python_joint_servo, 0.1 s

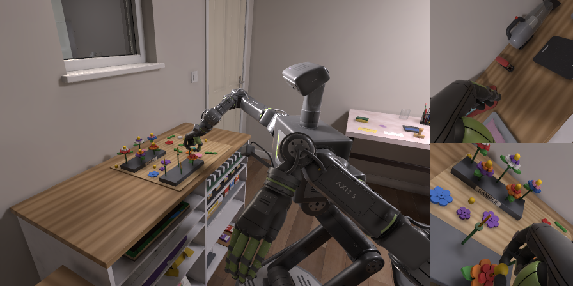R joints 117 63 -113 127 63 -90 100, 440 -302 105, 0 0 -100, 79 -62 1, 3, tips 17 34 106, 19 59 108, 7 44 63, -10 42 56, -22 41 51. L joints 82 93 -44 124 76 -107 62, 336 456 235, 0 0 -100, -77 -64 0, 96, tips 15 12 123, 21 -106 124, 4 -106 125, -13 -107 122, -28 -104 102. Torso joints 363. Base. Camera 449 826 637, -10 -91 -40, -99 10 1
right.servo_j([2.041, 1.105, -1.969, 2.209, 1.108, -1.578, 1.748])
right.gripper.move(0.003)
right.move_thumb(0.017, 0.034, 0.106)
right.move_index(0.019, 0.059, 0.108)
right.move_middle(0.007, 0.044, 0.063)
right.move_ring(-0.010, 0.042, 0.056)
right.move_little(-0.022, 0.041, 0.051)
left.servo_j([1.434, 1.627, -0.766, 2.168, 1.329, -1.871, 1.077])
left.gripper.move(0.096)
left.move_thumb(0.015, 0.012, 0.123)
left.move_index(0.021, -0.106, 0.124)
left.move_middle(0.004, -0.106, 0.125)
left.move_ring(-0.013, -0.107, 0.122)
left.move_little(-0.028, -0.104, 0.102)
torso.move(0.363)
base.move(0.000, 0.000, 0.000)

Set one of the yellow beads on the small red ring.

right.servo_j([2.015, 1.107, -1.978, 2.215, 1.079, -1.561, 1.765])
right.gripper.move(0.000)
right.move_thumb(0.018, 0.038, 0.104)
right.move_index(0.019, 0.054, 0.105)
right.move_little(-0.022, 0.042, 0.051)
left.servo_j([1.435, 1.626, -0.765, 2.167, 1.330, -1.872, 1.076])
